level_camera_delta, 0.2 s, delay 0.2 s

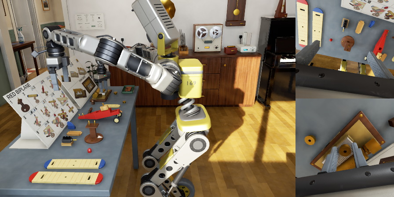R -328 551 1581, 0 100 0, -58 0 -81, 33. L -383 306 982, 0 100 0, 3 0 100, 110. Base. Camera 612, -1 37 93, 100 3 0

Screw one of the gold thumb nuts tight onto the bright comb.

R499500500500463500479 L500500500 B500500500
